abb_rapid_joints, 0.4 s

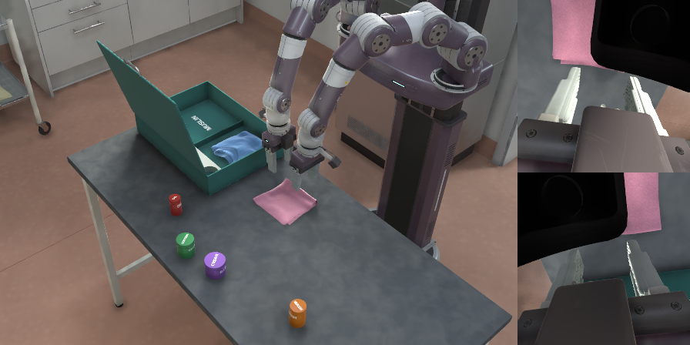R joints -14 54 23 78 11 26 -88, 484 -67 113, -2 8 -100, 100 3 -2, 56. L joints -17 55 21 78 11 24 -81, 483 38 114, 0 -8 -100, -100 -3 0, 57. Torso joints 869. Base. Camera 1420 979 1317, -47 -58 -66, -78 63 0
T_ROB_R: MoveAbsJ [-13.8,54.3,22.8,77.6,10.9,25.6,-87.9], vmax, fine, tool0;
T_ROB_R: g_MoveTo 56.4;
T_ROB_L: MoveAbsJ [-17.4,55.4,20.7,78.3,11.2,24.3,-81.3], vmax, fine, tool0;
T_ROB_L: g_MoveTo 56.8;
Set_torso [868.6];
Set_base [0.0,0.0,0.0];

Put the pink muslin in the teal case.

T_ROB_R: MoveAbsJ [-13.4,65.8,22.3,67.7,14.7,24.1,-93.9], vmax, fine, tool0;
T_ROB_R: g_MoveTo 56.7;
T_ROB_L: MoveAbsJ [-16.7,65.5,21.4,70.4,15.7,21.0,-84.4], vmax, fine, tool0;
T_ROB_L: g_MoveTo 57.1;
